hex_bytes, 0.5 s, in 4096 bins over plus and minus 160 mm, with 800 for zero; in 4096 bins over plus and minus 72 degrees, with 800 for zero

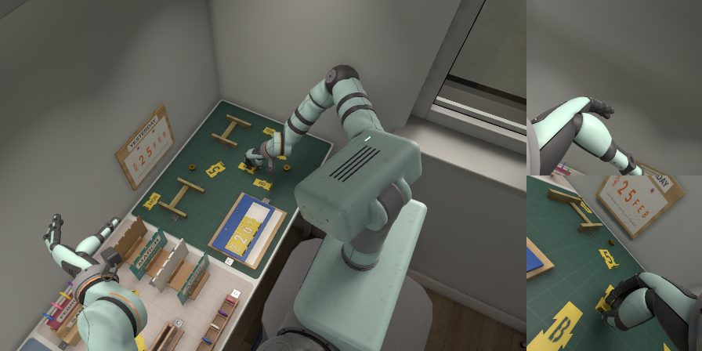R -32 1170 815, 0 100 0, -89 0 46, 12, tips 13 27 104, 20 52 105, 5 52 105. L -304 609 311, 1 28 96, 100 1 -2, 81, tips 13 10 103, 18 -89 104, 3 -89 105. Base. Camera 1196, 0 83 55, 100 0 0

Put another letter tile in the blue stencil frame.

8007FA846800800800F1E7FF8318008007C87FF8007BF800800800800800800800000800800800800800800800800800800800800
